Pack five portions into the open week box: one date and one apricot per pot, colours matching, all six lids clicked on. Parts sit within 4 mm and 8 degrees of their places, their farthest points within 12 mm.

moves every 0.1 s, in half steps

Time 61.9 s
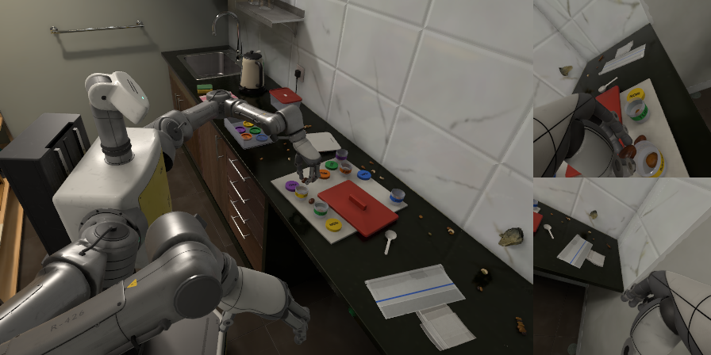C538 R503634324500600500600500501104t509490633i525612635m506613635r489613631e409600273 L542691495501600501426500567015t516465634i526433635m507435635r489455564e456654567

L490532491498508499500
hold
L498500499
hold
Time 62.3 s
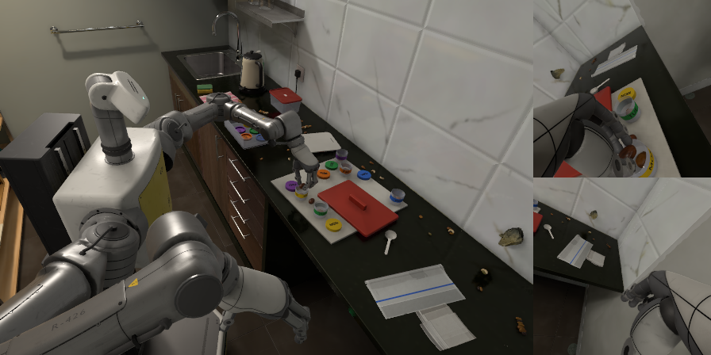C538 R503634324500600500600500501104t509490633i525612635m506613635r489613631e409600273 L541695493501600500428501570015t516465634i525433635m507435635r489455564e456656567

Lt500496499i500502499
Lt500499500i500501500m500501500
Lt500501500i500499500m500499500
hold
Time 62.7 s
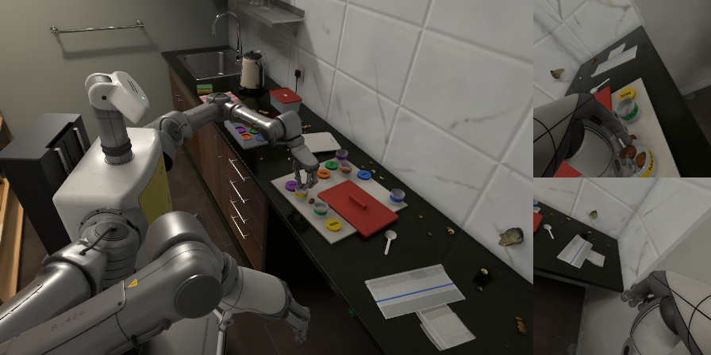C538 R503634324500600500600500501104t509490633i525612635m506613635r489613631e409600273 L541695493501600500428500570016t516466635i526433635m507434636r489455564e456656567

Lt500501500i500499500m500499500
Lt500501500i500498500m500499500
Lt500503500i500497500m500497500
Lm500496500r500500502
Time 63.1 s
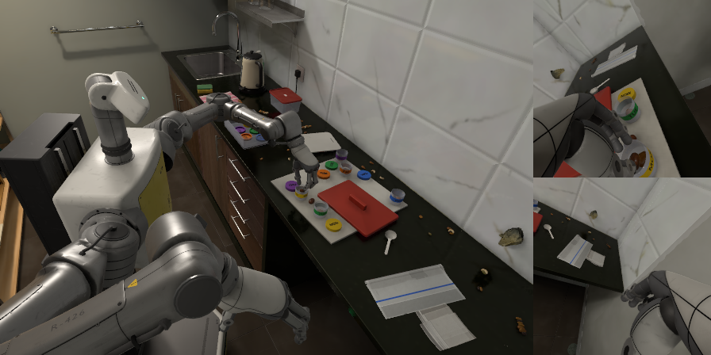C538 R503634324500600500600500501104t509490633i525612635m506613635r489613631e409600273 L541695493501600500428501570020t516467635i526431635m507432635r489455564e456656567

Li500499500r500501504
Lr500501505
Lt500501500i500499500r500501505
L498488499500502500500t499504500i500496500m500496500
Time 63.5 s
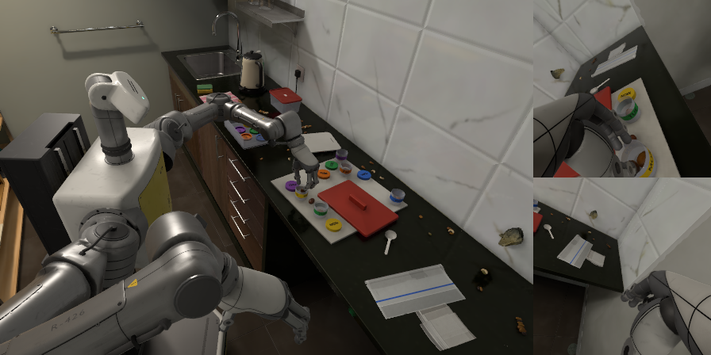C538 R503634324500600500600500501104t509490633i525612635m506613635r489613631e409600273 L541695493501600500428501570024t515469634i526429635m507429636r489457569e456656567

L501480498500506500500r500500502
L501480496500518500500i500497500
L503486497500530500500
L505488497500538500500
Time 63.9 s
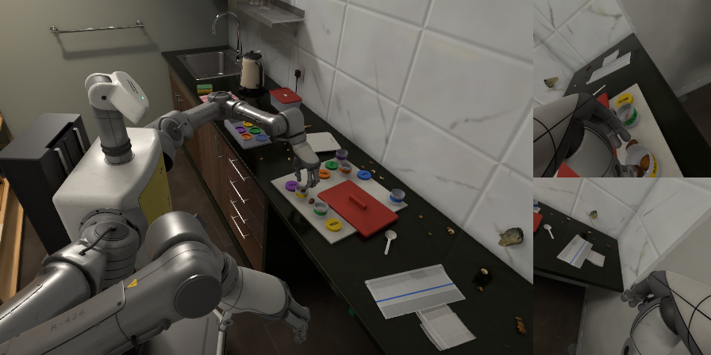C538 R503634324500600500600500501104t509490633i525612635m506613635r489613631e409600273 L541692493501600500435500576031t515473634i526426635m507425636r489457571e458654566

L506490495500540500500
L506492495500538500500
L504494493500538500500
L504496493500538500500
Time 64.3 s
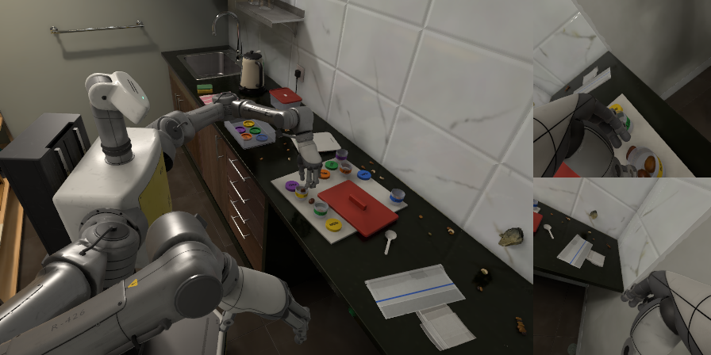C538 R503634324500600500600500501104t509490633i525612635m506613635r489613631e409600273 L543691492501600500461500592032t515473634i526425635m507425636r489457571e464655563

L506494494502538501500
L508496494502538501500
L508498494500538500500
L506498494500538500500
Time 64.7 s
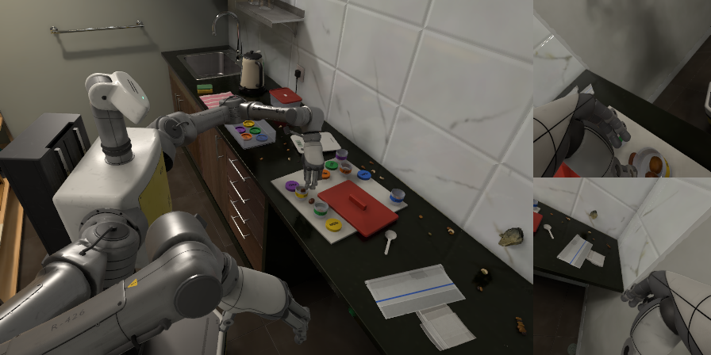C538 R503634324500600500600500501104t509490633i525612635m506613635r489613631e409600273 L545690490500600500488500599032t515473634i526425635m507425636r489457571e471656559

L506498494500538500500
L506498494502538501500
L506500494502538501500
L506500494502538501500
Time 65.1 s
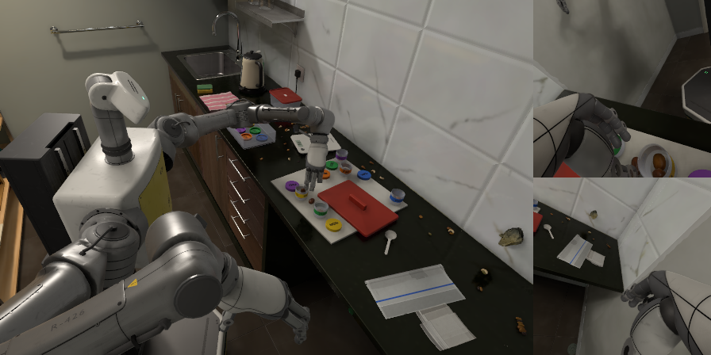C538 R503634324500600500600500501104t509490633i525612635m506613635r489613631e409600273 L546690489500600500515500599032t515473634i526425635m507425636r489457571e479658554

L506502494500538500500
L506502494500538500500
L506504494500538500500
L506504495502538501500
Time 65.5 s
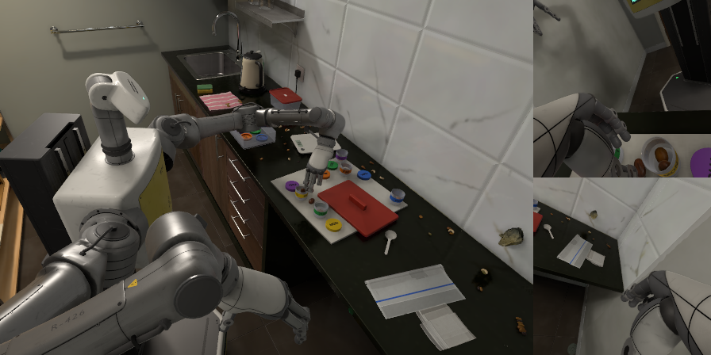C538 R503634324500600500600500501104t509490633i525612635m506613635r489613631e409600273 L548691488500600500541500591032t515473634i526425635m507425636r489457571e487658547

L504508495502534501500
L503514497500522500500
L501516498500510500500
L500512500
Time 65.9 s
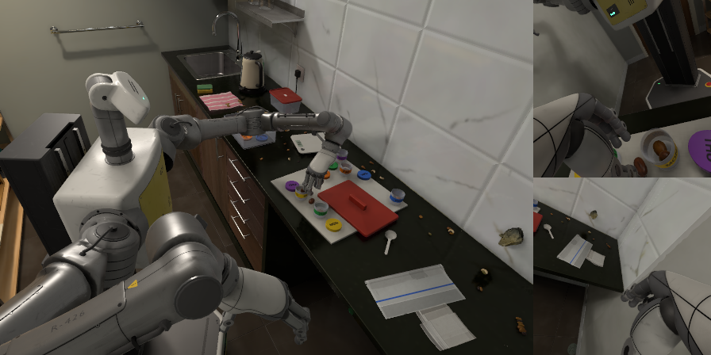C538 R503634324500600500600500501104t509490633i525612635m506613635r489613631e409600273 L549694487500600500556500583032t515473634i526425635m507425636r489457571e491660543

hold
hold
hold
L498518499
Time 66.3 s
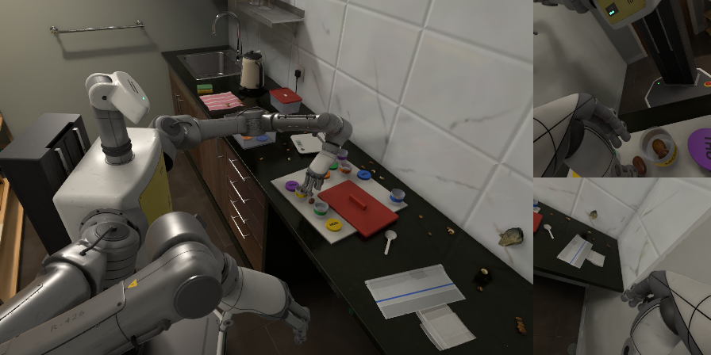C538 R503634324500600500600500501104t509490633i525612635m506613635r489613631e409600273 L549695487500600500556500583032t515473634i526425635m507425636r489457571e491660543

L500540500
L499550502
L499548502t501496500i500501500m500502500
L498536499t501493500i500505500m500506500e496512499
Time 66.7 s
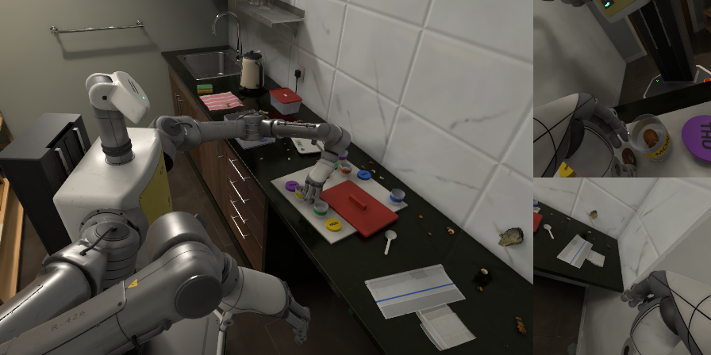C538 R503634324500600500600500501104t509490633i525612635m506613635r489613631e409600273 L549705487499600500556500583029t515471635i526426635m507426636r489457571e490664542

L498526499i500508500m500509500
L497510501t501495500i500510500m500506500
Lt500500499i500505500m500500499
Lt500499499i500505500
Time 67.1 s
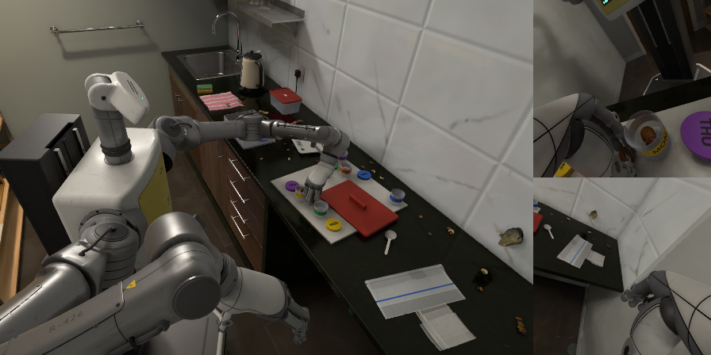C538 R503634324500600500600500501104t509490633i525612635m506613635r489613631e409600273 L549706487500600500556500583021t515470635i526435635m507430635r489457571e490665542

Li500505500
Li500505500
Lt500500501i500506500m500499501
Li500507499
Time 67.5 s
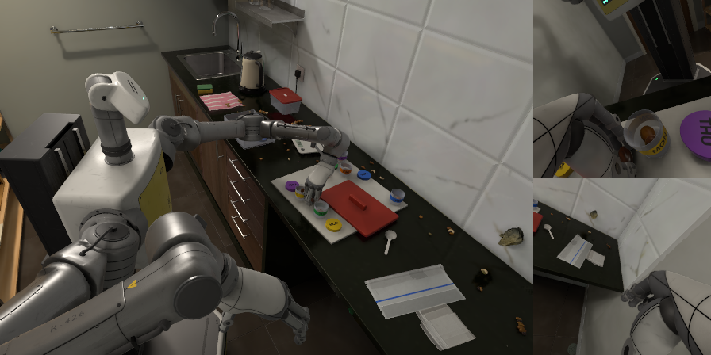C538 R503634324500600500600500501104t509490633i525612635m506613635r489613631e409600273 L549706487500600500556500583019t515470635i526440636m507429635r489457571e490665542

Lt500497499i499502499m499500500
Lt501492498i499501499m499503499r500500498
Lt501492498r500500497
Li499503499m500504499r500500497
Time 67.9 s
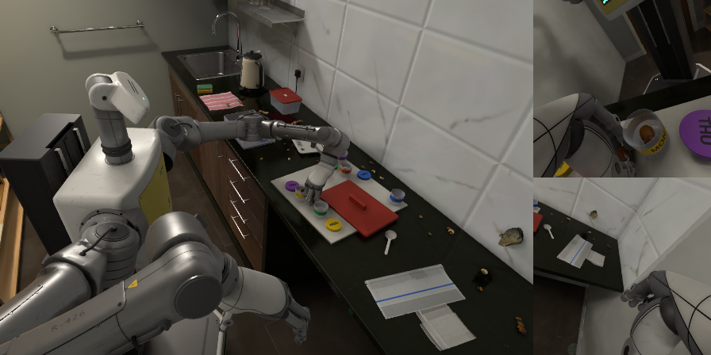C538 R503634324500600500600500501104t509490633i525612635m506613635r489613631e409600273 L549707487500600500556500583018t515469634i526440636m506428635r489457569e490665542

Lr500500497
Lt500493499r500500497
hold
Lt500493498r500499498
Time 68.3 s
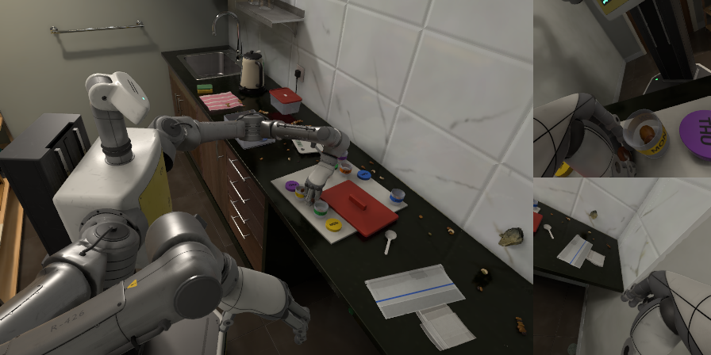C538 R503634324500600500600500501104t509490633i525612635m506613635r489613631e409600273 L549707487500600500556500583018t515469635i526441636m507429635r489456565e490665542

L497496501
L497476501500494500500
L499450497500488500500t500494499i500502499r500499499
L502424486501478498500t500495499
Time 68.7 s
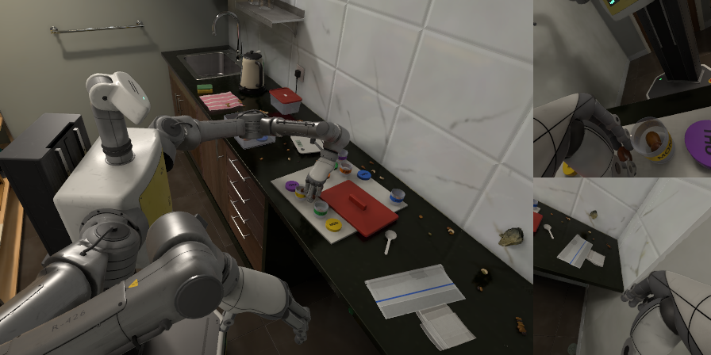C538 R503634324500600500600500501104t509490633i525612635m506613635r489613631e409600273 L549700486500600501552500586018t515469634i526441635m507429635r489455564e489663543

L507416471500468500500t500495499
L518440443498464499500t500494499r500500501
L526478422498466499500t500494499m500504499
L521512431500474500500t500493499
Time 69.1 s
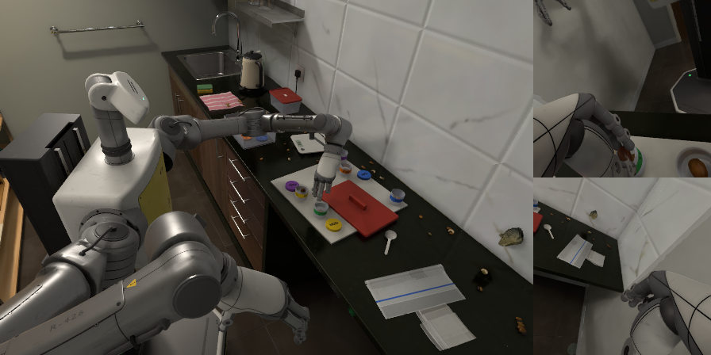C538 R503634324500600500600500501104t509490633i525612635m506613635r489613631e409600273 L554691474500600501530499595017t515468634i526441635m507428635r489455565e492659541

L512528460500484500500t499494499r500500499
L503524484498492499500t499494498m500505498
L499510496t499494498
L497502501t499494498
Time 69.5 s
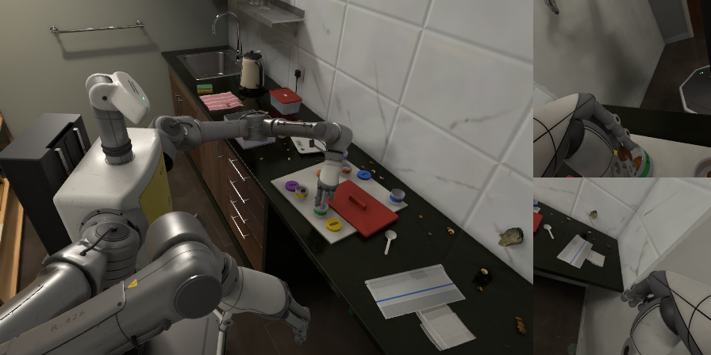C538 R503634324500600500600500501104t509490633i525612635m506613635r489613631e409600273 L555695471500600500525500597017t515468634i526441635m507429635r489455564e493662539

Lt499494499
Lt499494499i499501500
Lt499494498
Lt500497499i500501500m500502499
